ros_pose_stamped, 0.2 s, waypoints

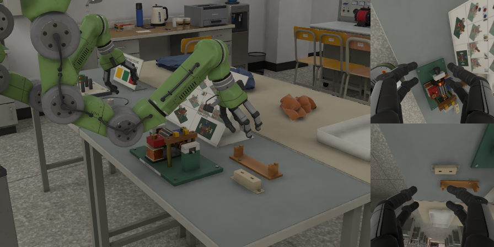R 543 -414 1024, 38 -18 -91, 23 97 -10, 59, tips 19 -38 147, 18 38 147, -18 38 147, -18 -38 147. L 528 156 1057, 41 -3 -91, 80 -47 38, 60, tips 19 38 147, 18 -38 146, -18 -38 146, -18 38 146. Base. Camera -434 -1195 1488, 64 68 -34, 72 -69 -2
right_pose: {position: {x: 0.5426, y: -0.4138, z: 1.0243}, orientation: {x: 0.101, y: 0.971, z: -0.072, w: 0.205}}
right_gripper: {position: 0.0594}
right_thumb: {thumb_x: 0.0186, thumb_y: -0.0378, thumb_z: 0.1467}
right_index: {index_x: 0.0184, index_y: 0.0377, index_z: 0.1466}
right_middle: {middle_x: -0.0184, middle_y: 0.0378, middle_z: 0.1466}
right_ring: {ring_x: -0.0184, ring_y: -0.0378, ring_z: 0.1466}
left_pose: {position: {x: 0.5279, y: 0.1561, z: 1.0572}, orientation: {x: 0.840, y: 0.501, z: 0.171, w: 0.122}}
left_gripper: {position: 0.0596}
left_thumb: {thumb_x: 0.0186, thumb_y: 0.0380, thumb_z: 0.1467}
left_index: {index_x: 0.0184, index_y: -0.0377, index_z: 0.1464}
left_middle: {middle_x: -0.0184, middle_y: -0.0377, middle_z: 0.1464}
left_ring: {ring_x: -0.0184, ring_y: 0.0376, ring_z: 0.1464}
base: {forward: 0.0000, left: 0.0000, turn_left: 0.000}

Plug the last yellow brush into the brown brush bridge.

finished: true
